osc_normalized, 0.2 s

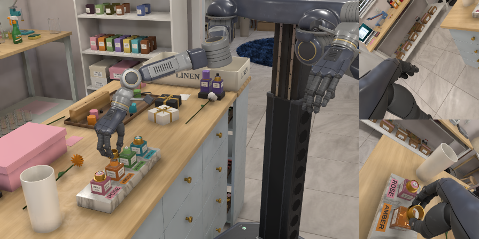R 690 -99 133, 2 0 -100, 98 20 2, 22, tips 15 27 124, 24 64 126, 7 66 125, -10 43 56, -22 42 51. L 356 401 349, 0 0 -100, -100 0 0, 96, tips 15 12 123, 21 -106 124, 4 -106 125, -13 -107 122, -28 -104 102. Base. Camera 1259 902 737, -59 -70 -40, -75 66 -3

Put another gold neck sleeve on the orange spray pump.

[0.002, -0.004, 0.002, 0.000, 0.000, 0.000, 0.84, 0.000, 0.000, 0.000, 0.000, 0.000, 0.000, 0.000, 0.000, 0.000, 0.000, 0.000, 0.000, 0.000, 0.000, 0.000, 0.000, 0.000, 0.000, 0.000, 0.000, 0.000, -1.00, 0.000, 0.000, 0.000, 0.000, 0.000, 0.000, 0.000, 0.000, 0.000, 0.000, 0.000, 0.000, 0.000, 0.000, 0.000, 0.000, 0.000, 0.000]
